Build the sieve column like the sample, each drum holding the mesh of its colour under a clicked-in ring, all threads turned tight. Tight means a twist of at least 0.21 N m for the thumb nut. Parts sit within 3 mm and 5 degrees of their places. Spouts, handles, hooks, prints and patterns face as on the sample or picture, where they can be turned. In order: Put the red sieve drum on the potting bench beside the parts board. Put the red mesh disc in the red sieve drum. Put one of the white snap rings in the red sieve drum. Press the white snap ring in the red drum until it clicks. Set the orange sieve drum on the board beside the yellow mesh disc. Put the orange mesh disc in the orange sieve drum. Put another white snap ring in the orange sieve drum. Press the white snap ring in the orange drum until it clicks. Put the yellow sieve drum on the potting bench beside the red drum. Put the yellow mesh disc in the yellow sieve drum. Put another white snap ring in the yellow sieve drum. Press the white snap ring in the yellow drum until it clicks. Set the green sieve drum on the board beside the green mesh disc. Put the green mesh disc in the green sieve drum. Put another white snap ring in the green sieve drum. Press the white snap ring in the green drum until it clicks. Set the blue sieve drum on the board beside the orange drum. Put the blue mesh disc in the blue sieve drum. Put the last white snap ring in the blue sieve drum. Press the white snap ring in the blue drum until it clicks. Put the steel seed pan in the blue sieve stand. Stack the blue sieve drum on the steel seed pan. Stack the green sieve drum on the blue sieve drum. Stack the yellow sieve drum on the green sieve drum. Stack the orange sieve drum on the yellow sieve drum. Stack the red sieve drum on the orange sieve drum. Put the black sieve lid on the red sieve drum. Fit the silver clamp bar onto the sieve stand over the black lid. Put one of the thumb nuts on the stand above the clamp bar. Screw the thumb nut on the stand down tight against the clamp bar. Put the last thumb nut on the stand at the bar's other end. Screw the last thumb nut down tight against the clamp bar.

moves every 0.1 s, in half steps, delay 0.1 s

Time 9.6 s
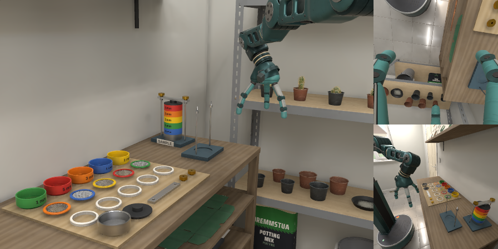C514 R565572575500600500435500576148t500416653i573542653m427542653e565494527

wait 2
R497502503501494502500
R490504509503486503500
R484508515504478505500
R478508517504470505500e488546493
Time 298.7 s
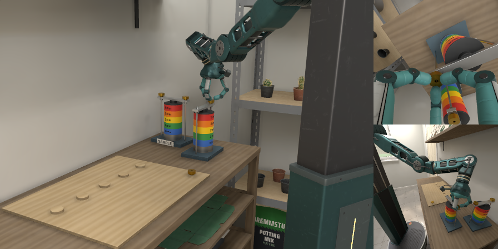C514 R526577645499600500400499491018t500483636i515509636m485508636e537521584

R501494498500414500500m499500500
R503496497500390500500t500500499i500500499m500500499
R501498498502386499500t500500498
R502500499502384499500
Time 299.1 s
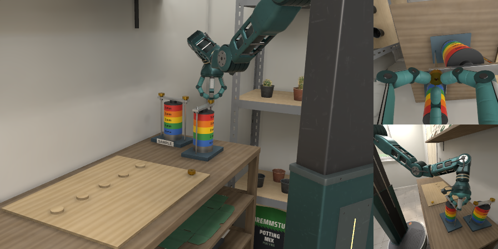C514 R526576645499600499416499445020t500482638i516509637m484509637e539531577

R502502499500386500500
R502502501500386500500
R502502501500392500500
R502508499502430501500
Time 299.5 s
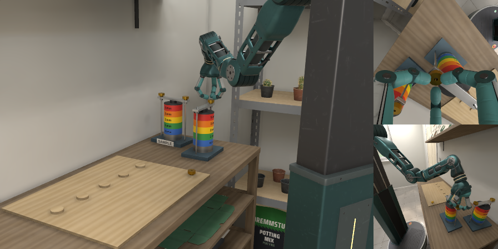C514 R526576645500600499484499401020t500482636i516509636m484509637e547541570

R500516500502482501500
R499514498500542500500
R499510498498588499500
R498508501498612499500t500501500m500500501
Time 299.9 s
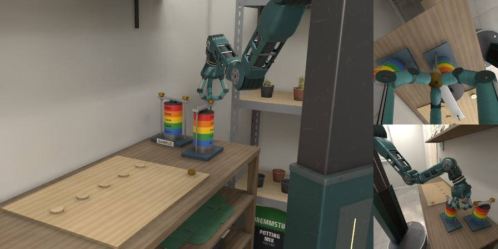C514 R526577645499600500503500400019t500481636i515509635m485509636e549542569

R498508501498618499500i501500502
R499508502499618498500
R499508502499618498500m499500502
R499508502499618498500t500501500
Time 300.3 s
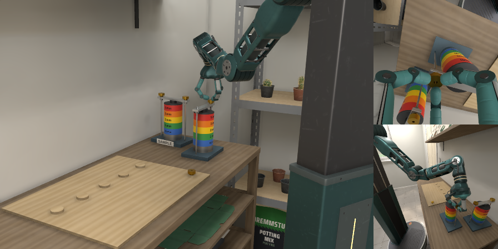C514 R526578645499600499430499429019t500482637i515509635m485509635e541535574

R499506502499610496500
R501498502499572496500i501500503m499501503
R501490502499522498500m498501503
R499490502500462500500
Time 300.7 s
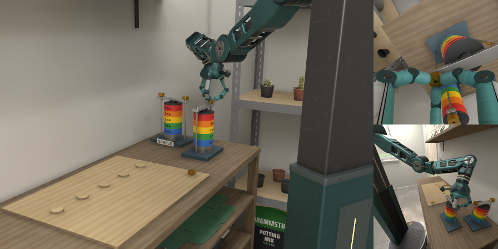C514 R526577645499600500400499491019t500482637i515509636m485509636e537521584

R500494500500414500500i501500500m499500500
R503498495499390498500i500500499m500500499
R503498495502386499500
R502500499502386499500i499500499
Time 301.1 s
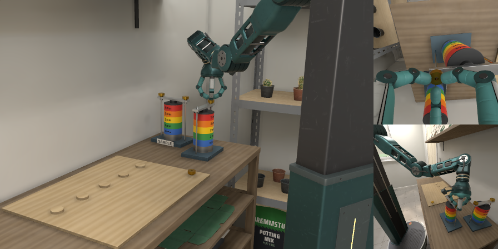C514 R526576645499600499416499445020t500483637i516509638m484509638e539531577

R502502501500386500500m500500499
R502502501500386500500t500499500
R502500501500392500500
R500498500502432501500
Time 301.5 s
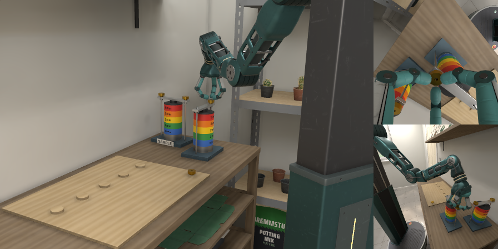C514 R526576645500600499484499401019t500483637i515509637m484509637e547541570

R500498500502474501500
hold
hold
hold
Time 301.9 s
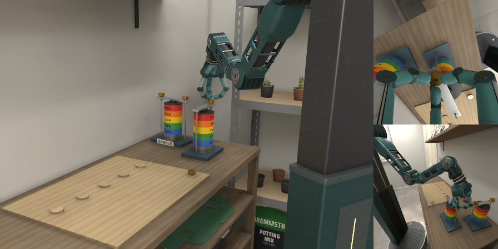C514 R526576645500600500515500401020t500482637i515509637m484509636e549542569

hold
R501510498
R499518498498508499500
R499516498498546499500
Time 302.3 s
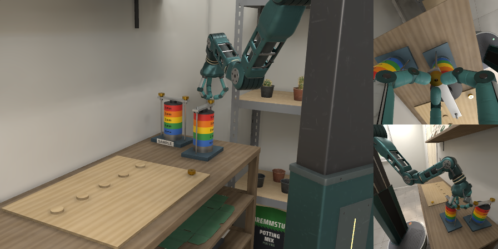C514 R526577645500600500514500401020t500482637i515509637m484509636e550542569

R499510498498588499500
R498510499499610498500t500500501m500500501
R498510499499616498500
R498510499499616498500i501501501
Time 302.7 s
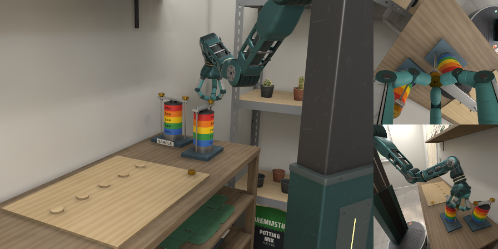C514 R526578645500600500464499407018t500483635i515508636m485509636e545539571

R500510500498618499500t500499502
R500510500498616499500i502501502
R500508500499610498500m499501502
R501500498499572496500t500498503
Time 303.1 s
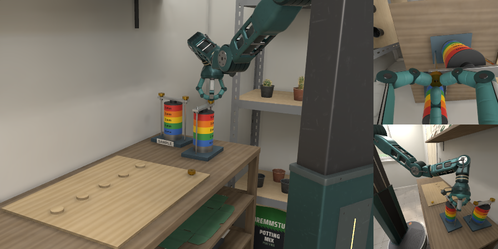C514 R526578645499600500407499463017t500484635i515508635m486508635e538527580

R501492498498522499500m498501502
R500492500498460501500t500497502i502501502
R500494500500412500500t500498501i501500500
R503498495500390500500t500500499i499500499m500500499
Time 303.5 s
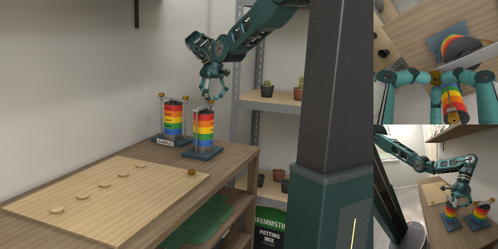C514 R526577645499600499402499481020t500482638i516509637m484509637e537523582

R503498497500386500500
R502500499500386500500
R501500502500386500500t500501499
R502502499501386502500
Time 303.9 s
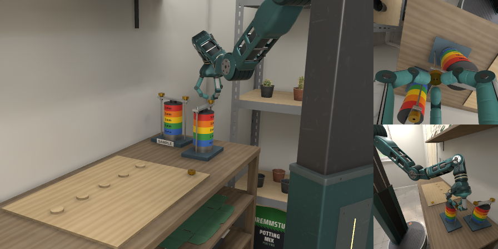C514 R526576645500600499445499416020t500481637i516509637m484509636e543537573

R502500501501392502500
R502500499502430501500
hold
R500500500500496500500
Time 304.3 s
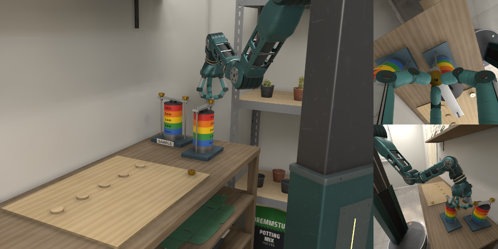C514 R526576645500600500513500401020t500482636i516509636m484509636e549542570

hold
hold
Rt500497500i503501500m498501500
Rt500491500i507504500m493504500
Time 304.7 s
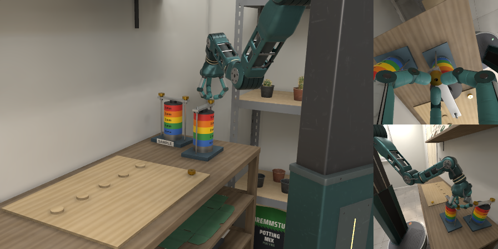C514 R526576645500600500515500401020t500482636i516509636m484509636e549542570

Ri507504500m493504500
hold
hold
hold
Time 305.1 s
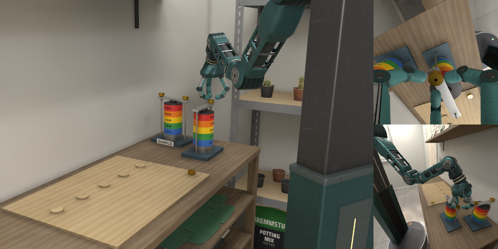C514 R526576645500600500515500401035t500474636i522513636m478513636e549542570

R500502500
R500508500
R499514498
R499516498500502500500
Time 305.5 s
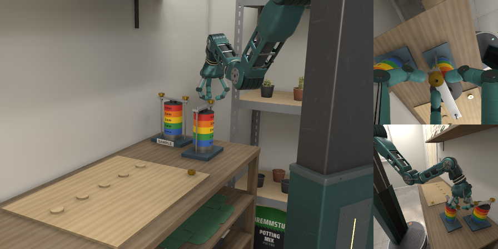C514 R526577645500600500515500401037t500473636i523513636m477513636e549542569

R500514500
R500510500
hold
hold
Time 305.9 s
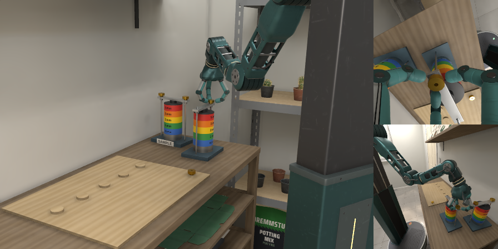C514 R526580645500600500514500401037t500473636i523513636m477513636e550543569

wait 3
R498498501
hold
R500498500
hold
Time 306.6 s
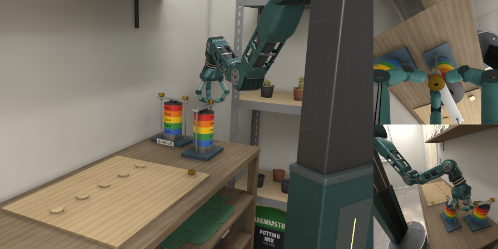C514 R526580645500600500514500401037t500473636i523513636m477513636e549543569

hold
Rt500504500i498499500m502499500
Rt500510500i493496500m507496500
Rt500502499i498499499m502499499
Rt500505497i493496496m507496496
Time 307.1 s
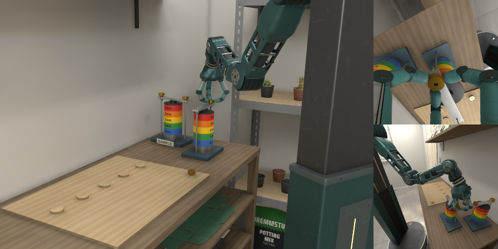C514 R526579645500600500514500401028t500479636i519511637m480511637e549543569

Rt500498500i497498500m503498500
Rt500498501i499500501
Rt500501500i495497498m504497498
Rt500508495i488493491m511494491
Rt500513492i483490486m516491486
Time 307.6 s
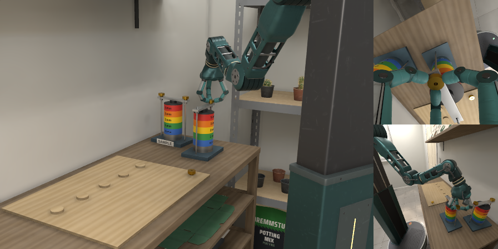C514 R526579645500600500514500401026t500478636i518510636m483510636e549543569

Rm515491488
Rt500510494i484491488
R499502502
R499504502500506500500
R499506502500534500500
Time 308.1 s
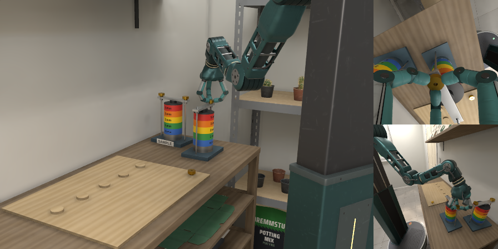C514 R526580645500600500513500401022t500481634i517510635m483510635e550543569

R499506502498566501500
R499506502498584499500
R499506502499590498500
R499506502499590498500
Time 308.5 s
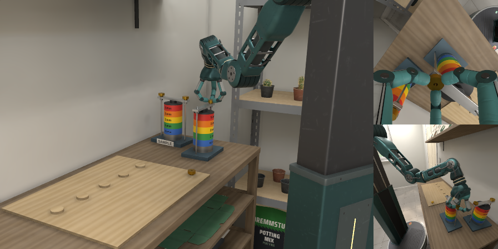C514 R526580645500600499468499405022t500481634i517510635m483510635e546541570

R499506502500588500500
R499504502499588498500
R499504502499584498500
R501504502499556498500
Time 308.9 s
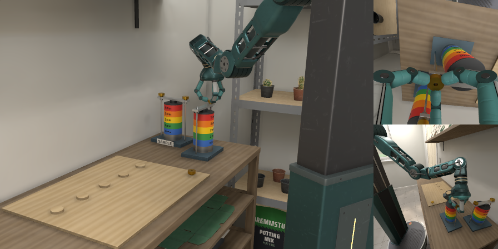C514 R526580645500600499419499441023t500480635i517510635m483510635e540533575

hold
R500504500500508500500
hold
hold
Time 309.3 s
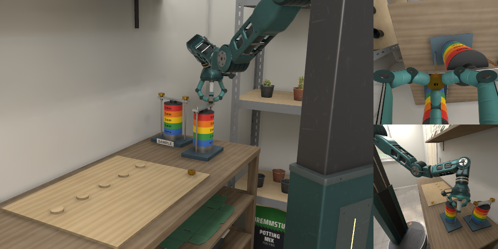C514 R526580645500600500411500455023t500480635i517510635m483510635e539529578

R500504500500538500500
R500504500500568500500
R501504502499554498500
R501502502499522498500
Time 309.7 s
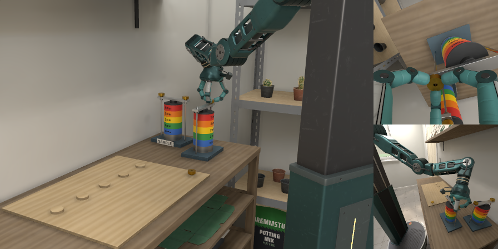C514 R526580645500600500402500482022t500480635i517510635m483510634e537525581

R501502502500506500500i484492488m515492490
hold
Rt500508495i487494491m512494492
Rt500503499i495498498m504498498
Rt500499500i500500501m499500500
Rt500498500i501501500
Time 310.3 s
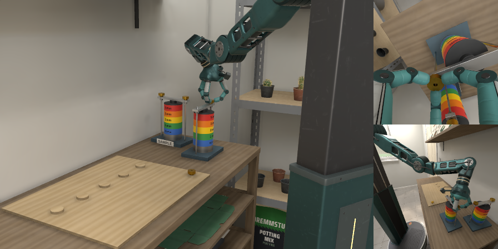C514 R526580645500600500401500485023t500480635i517510635m483510635e537522583

Rt500498500i502501500m498501500
Rt500497500i502501499m498501500
Rt500494500i505503500m495503500
Rt500493501i508505500m493504501
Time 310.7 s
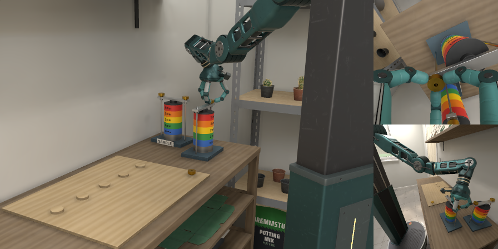C514 R526580645500600500401500486028t500477635i519511635m481511635e537522583

Rt500494501i507504501
Ri504502501m496503501
R499498498
R495484497
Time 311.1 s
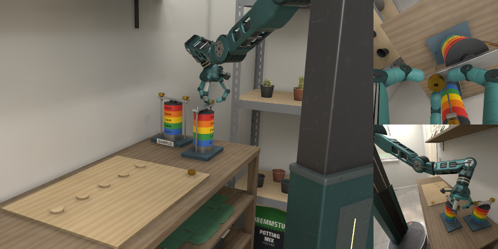C514 R526580645500600500401500486043t500470636i526515636m475514636e537522583

R486470496
R465466490500494500500
R441474478500484500500
R424490462500474500500
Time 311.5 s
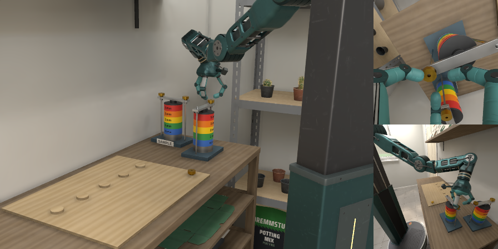C514 R521575643500600500401500483044t500470636i527515636m474515636e535521583

R419502447500466500500
R428510436500462500500
R440514433498460501500
R450516432498462501500
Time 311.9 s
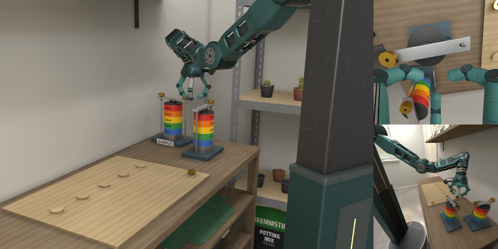C514 R505575632500600500409500460044t500470636i527515636m474515636e528527574

R453518428500462500500
R455524422500462500500
R459530412500462500500
R470540407499470502500
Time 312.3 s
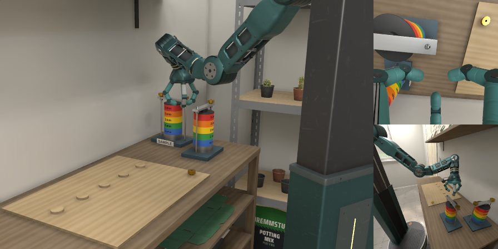C514 R495580617500600500423500436044t500470636i527515636m474515636e526537562

R484550405498480501500
R499560408500490500500
R511566413
R523572418
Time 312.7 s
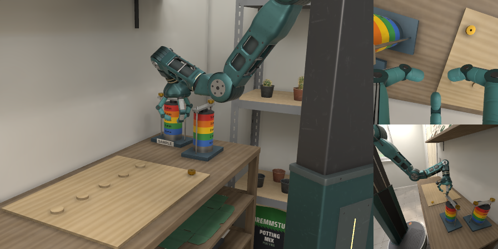C514 R493590597500600500432500426044t500470636i527515636m474515636e530548547

R531574422
R536576426
R539576428
R538572432
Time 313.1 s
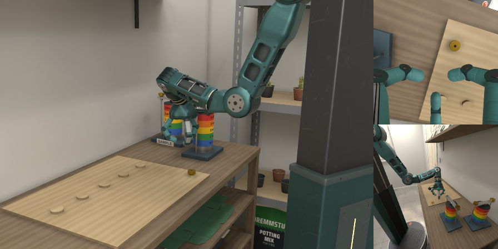C514 R499606581500600500432500427044t500470636i527515636m474515636e541556534

R533566438
R526554455
R517540472
R507522488
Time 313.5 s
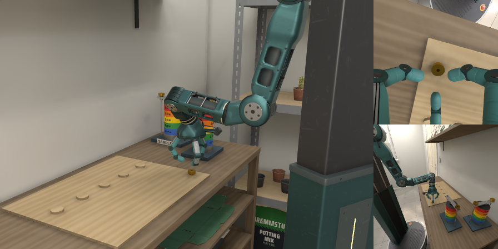C514 R505619569500600500432500427044t500470636i527515636m474515636e551560526

R501508496
hold
hold
R502512501
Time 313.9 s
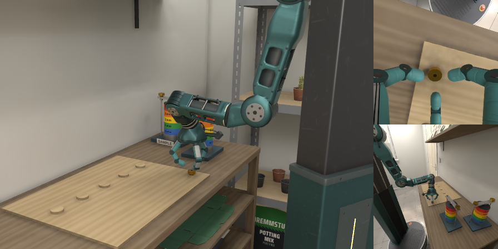C514 R506621568500600500432500427044t500470636i527515636m474515636e552561525

R502524501
R502530499
R500528500
R500518500
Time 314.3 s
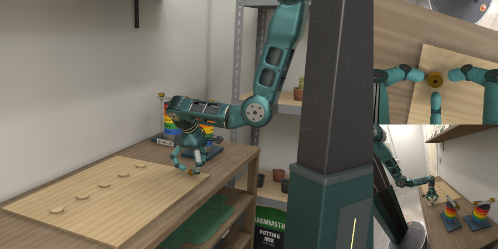C514 R506626568500600500432500427044t500470636i527515636m474515636e552561525

hold
hold
hold
Rt500507501i495497500m504498501
Rt500512501i490494500m509495501
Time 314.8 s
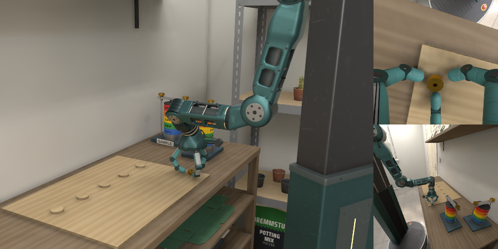C514 R506627568500600500432500427044t500470636i526515636m474515636e552561525

Rt500512500i490494500m510494500
Rt500510500i490494500m510494500
Rt500497499i499500499m501500499
Rt500498497i498499496m503499496
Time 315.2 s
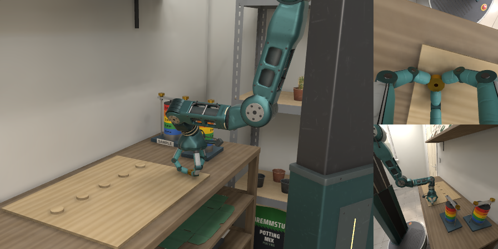C514 R506627568500600500432500427023t500481638i517510638m482510638e552561525

Rt500500496i496498494m505497494
Rt500500498i498499497m503498497
R501490502t500503500i496498499m504498499
R499474504
